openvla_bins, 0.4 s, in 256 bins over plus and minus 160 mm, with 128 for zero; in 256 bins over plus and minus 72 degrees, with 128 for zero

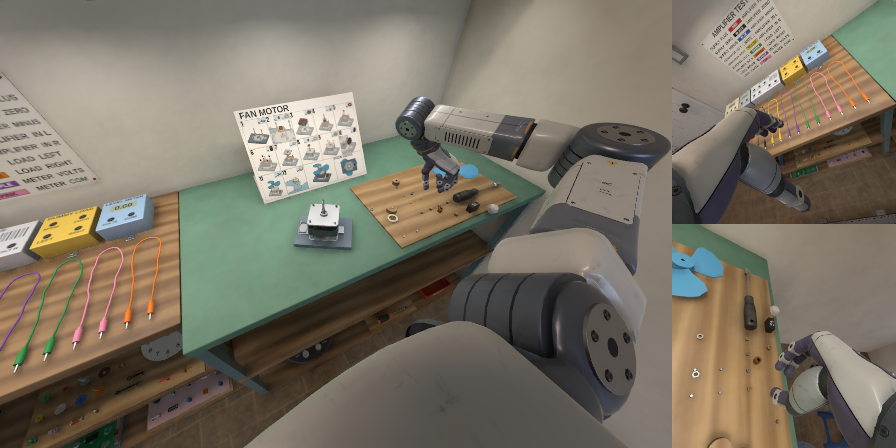R 288 -112 666, -1 69 73, 99 8 -7, 24, tips 15 28 124, 24 66 125, 6 67 126, -10 40 66, -22 39 60. L -518 192 133, 0 68 73, 59 59 -55, 96, tips 15 12 123, 21 -106 124, 4 -106 125, -13 -107 122, -28 -104 102. Base. Camera 533, 0 -69 -73

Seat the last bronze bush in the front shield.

163 141 155 128 159 161 63 128 128 128 128 128 128 128 128 128 128 128 128 128 128 128 128 128 128 128 128 128 255 128 128 128 128 128 128 128 128 128 128 128 128 128 128 128 128 128 128
